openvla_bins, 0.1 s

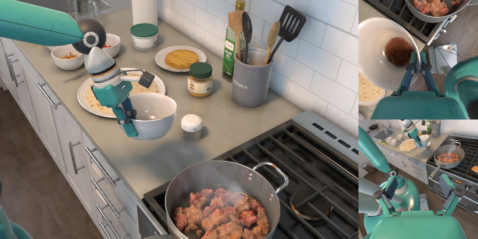R -232 151 423, 20 -25 95, 94 31 -12, 96. L -107 21 899, 33 81 49, -39 59 -71, 5. Camera 773, 1 -78 -62

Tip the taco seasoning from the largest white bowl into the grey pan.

128 128 128 128 128 128 255 136 133 111 119 128 129 0
